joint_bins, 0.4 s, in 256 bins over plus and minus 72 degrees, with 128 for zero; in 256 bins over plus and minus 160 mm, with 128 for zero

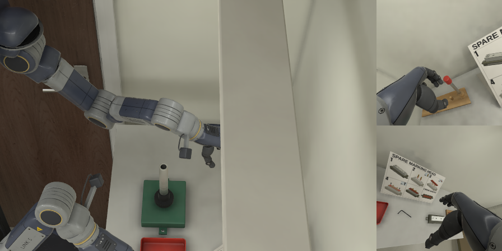R joints 17 64 -28 93 24 -112 22, 566 -174 402, 0 0 -100, 100 0 0, 96, tips 15 -12 123, 21 106 124, 4 106 125, -13 107 122, -28 104 102. L joints 19 43 -28 85 -6 -86 40, 633 266 267, 18 2 -98, -84 -52 -16, 40, tips 16 -19 125, 24 -74 126, 7 -74 126, -10 -40 66, -21 -39 60. Torso joints 734. Base. Camera 918 -650 1664, -24 56 -79, 91 42 2

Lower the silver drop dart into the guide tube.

128 128 128 129 128 128 128 255 128 128 128 128 128 128 128 128 128 128 128 128 128 128 128 118 156 135 77 134 133 129 105 128 128 128 128 128 128 128 128 128 128 128 128 128 128 128 128 128 128 128
